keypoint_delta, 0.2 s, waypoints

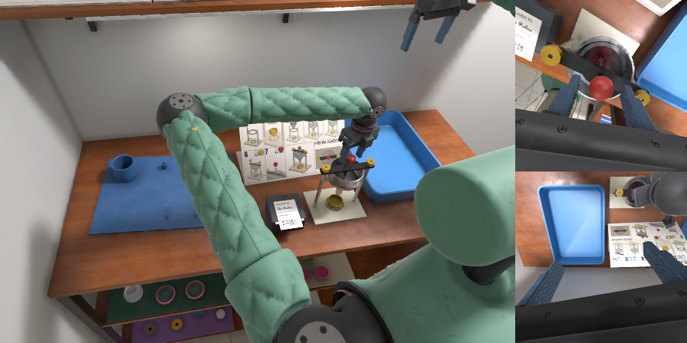R 455 405 831, 0 100 0, -91 0 -41, 110. L 326 737 723, 0 100 0, 89 0 45, 56. Base. Camera 1004, 3 75 66, 100 -4 0

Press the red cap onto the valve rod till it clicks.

R500500500500500500500500500 L498478493
